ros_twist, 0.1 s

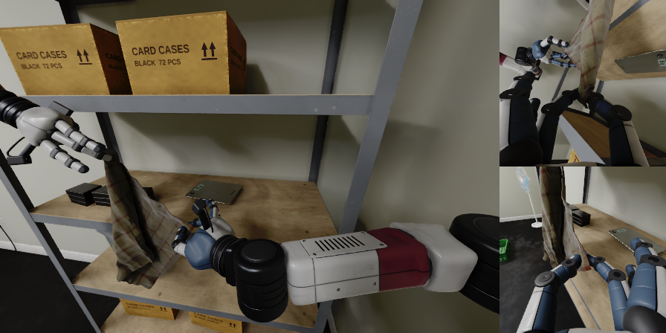R 432 261 1078, 43 86 -26, 90 -40 17, 0, tips 0 -9 146, 23 78 145, 0 8 148, -23 78 145. L 433 457 1239, 34 -73 -60, 76 58 -28, 0, tips 0 7 144, 23 -78 145, 0 -6 148, -23 -77 145. Camera 180 28 1363, 88 28 -38, 30 -95 0

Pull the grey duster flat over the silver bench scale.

right_twist: {linear: {x: 0.038, y: -0.016, z: 0.163}, angular: {x: -0.59, y: 0.00, z: -0.11}}
right_gripper: {position: 0.000}
right_thumb: {thumb_x: 0.000, thumb_y: 0.000, thumb_z: 0.000}
right_index: {index_x: 0.000, index_y: 0.000, index_z: 0.000}
right_middle: {middle_x: 0.000, middle_y: 0.000, middle_z: 0.000}
right_ring: {ring_x: 0.000, ring_y: 0.000, ring_z: 0.000}
left_twist: {linear: {x: 0.073, y: 0.133, z: -0.073}, angular: {x: -0.20, y: 0.22, z: 0.58}}
left_gripper: {position: 0.000}
left_thumb: {thumb_x: 0.000, thumb_y: 0.000, thumb_z: 0.000}
left_index: {index_x: 0.000, index_y: 0.000, index_z: 0.000}
left_middle: {middle_x: 0.000, middle_y: 0.000, middle_z: 0.000}
left_ring: {ring_x: 0.000, ring_y: 0.000, ring_z: 0.000}
